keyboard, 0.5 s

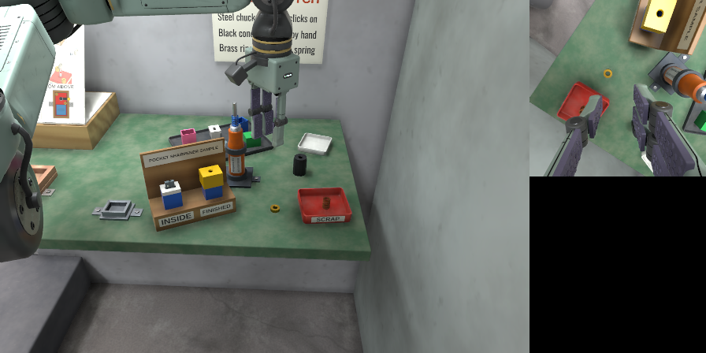R 14 358 651, 0 100 0, -61 0 79, 34. Base. Camera 1290, 1 58 82, 100 -1 0

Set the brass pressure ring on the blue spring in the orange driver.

> d12 f88 s15 q4
